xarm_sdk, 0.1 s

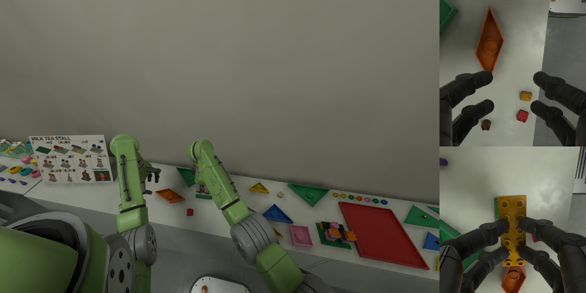R 471 152 175, 0 0 -100, -100 -2 0, 9, tips 18 -11 147, 18 14 148, -18 14 148, -18 -12 147. L 410 396 216, 0 0 -100, -100 0 0, 42, tips 19 29 146, 18 -29 146, -18 -29 146, -18 29 147. Base. Camera 114 18 813, 71 13 -70, 18 -98 0
right.set_servo_cartesian([470.6, 152.2, 175.0, -180.0, -0.1, -89.1])
right.set_gripper_position(58)
right.move_thumb(17.9, -10.6, 146.7)
right.move_index(18.4, 14.0, 147.8)
right.move_middle(-18.4, 14.0, 147.8)
right.move_ring(-18.4, -12.5, 147.2)
left.set_servo_cartesian([410.4, 396.2, 215.8, -179.7, -0.1, -89.8])
left.set_gripper_position(286)
left.move_thumb(18.9, 29.0, 146.1)
left.move_index(18.4, -29.4, 146.4)
left.move_middle(-18.4, -29.2, 146.4)
left.move_ring(-18.4, 29.1, 146.6)
base.move(0.0, 0.0, 0.0)

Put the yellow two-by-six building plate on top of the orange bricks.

right.set_servo_cartesian([469.7, 142.8, 175.2, -180.0, -0.1, -89.1])
right.set_gripper_position(0)
right.move_thumb(18.0, 9.4, 135.8)
right.move_index(18.4, -16.1, 130.7)
right.move_middle(-18.4, -18.1, 130.5)
right.move_ring(-18.4, 18.3, 130.2)
left.set_servo_cartesian([410.3, 396.2, 216.3, -179.7, -0.1, -89.8])
left.set_gripper_position(284)
left.move_thumb(18.9, 28.9, 146.1)
left.move_index(18.4, -29.2, 146.4)
left.move_middle(-18.4, -29.5, 146.5)
left.move_ring(-18.4, 28.9, 146.2)
base.move(0.0, 0.1, 0.0)
